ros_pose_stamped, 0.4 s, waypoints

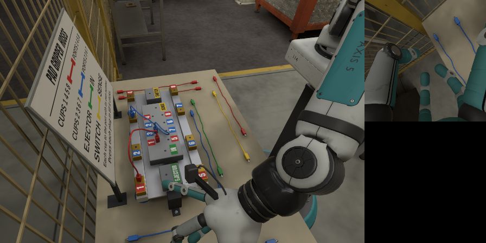R 659 415 225, 66 5 -75, -75 6 -65, 36, tips 0 -26 147, 113 -37 129, 15 21 147, -16 21 146, -113 -37 129. Base. Camera 698 517 668, -16 -67 -73, -97 23 1
pose: {position: {x: 0.6592, y: 0.4152, z: 0.2251}, orientation: {x: -0.648, y: 0.676, z: -0.222, w: 0.273}}
gripper: {position: 0.0361}
thumb: {thumb_x: 0.0000, thumb_y: -0.0265, thumb_z: 0.1470}
index: {index_x: 0.1131, index_y: -0.0367, index_z: 0.1288}
middle: {middle_x: 0.0152, middle_y: 0.0208, middle_z: 0.1467}
ring: {ring_x: -0.0155, ring_y: 0.0208, ring_z: 0.1463}
little: {little_x: -0.1129, little_y: -0.0367, little_z: 0.1292}
base: {forward: 0.0000, left: 0.0000, turn_left: 0.000}

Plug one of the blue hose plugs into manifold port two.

pose: {position: {x: 0.7322, y: 0.4153, z: 0.1553}, orientation: {x: -0.672, y: 0.630, z: -0.268, w: 0.283}}
gripper: {position: 0.0364}
thumb: {thumb_x: 0.0000, thumb_y: -0.0264, thumb_z: 0.1470}
index: {index_x: 0.1131, index_y: -0.0369, index_z: 0.1288}
middle: {middle_x: 0.0151, middle_y: 0.0208, middle_z: 0.1467}
ring: {ring_x: -0.0157, ring_y: 0.0208, ring_z: 0.1463}
little: {little_x: -0.1124, little_y: -0.0364, little_z: 0.1298}
base: {forward: 0.0000, left: -0.0002, turn_left: 0.000}
